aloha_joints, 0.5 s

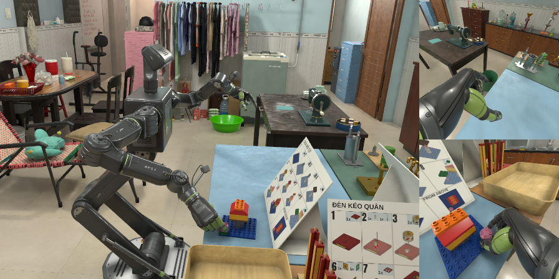R joints 90 112 -116 120 22 -36 128, 369 -530 31, 57 25 -78, 39 -92 -1, 14, tips 18 26 124, 17 66 125, 6 45 62, -10 42 56, -22 42 51. L joints 51 64 -23 126 49 -92 102, 498 314 248, 50 -41 -77, -64 -77 0, 54, tips 15 0 124, 15 -94 125, 6 -43 74, -10 -40 66, -22 -39 59. Torso joints 343. Base. Camera 360 -1637 739, -4 94 -33, 100 5 3
[0.883, 1.122, -0.402, 2.191, 0.862, -1.608, 1.777, 0.57, 0.015, 0.000, 0.124, 0.015, -0.094, 0.125, 0.006, -0.043, 0.074, -0.010, -0.040, 0.066, -0.022, -0.039, 0.059, 1.565, 1.949, -2.026, 2.097, 0.386, -0.633, 2.232, 0.15, 0.018, 0.026, 0.124, 0.017, 0.066, 0.125, 0.006, 0.045, 0.062, -0.010, 0.042, 0.056, -0.022, 0.042, 0.051, 0.343, 0.000, 0.000, 0.000]

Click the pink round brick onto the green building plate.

[0.885, 1.120, -0.403, 2.190, 0.861, -1.610, 1.777, 0.56, 0.015, 0.000, 0.124, 0.015, -0.094, 0.125, 0.006, -0.043, 0.074, -0.010, -0.041, 0.066, -0.021, -0.040, 0.059, 1.555, 1.929, -2.041, 2.084, 0.379, -0.648, 2.230, 0.00, 0.020, 0.058, 0.112, 0.020, 0.035, 0.112, 0.006, 0.045, 0.062, -0.011, 0.042, 0.056, -0.021, 0.041, 0.051, 0.343, 0.000, 0.000, 0.000]
